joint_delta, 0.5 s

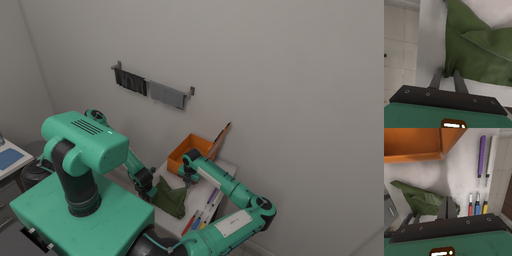R joints 78 28 -89 103 78 -88 68, 545 -70 111, 0 0 -100, 11 -99 0, 2. L joints 84 29 -117 123 -122 70 -76, 425 92 16, 17 0 -99, 1 -100 0, 30. Torso joints 652. Base. Camera -135 -372 1063, 72 34 -61, 49 -86 10

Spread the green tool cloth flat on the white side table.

R500500500500500500500501 L500500501500502500499485 B500500500
